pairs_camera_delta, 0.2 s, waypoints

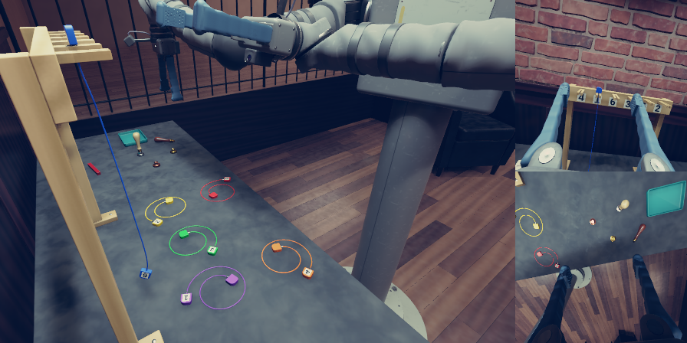R -283 -258 926, 0 86 50, -51 -43 74, 124. L -101 -205 376, -81 9 -58, -56 -42 72, 124. Camera 484, 0 -86 -50

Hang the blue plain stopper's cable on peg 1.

done
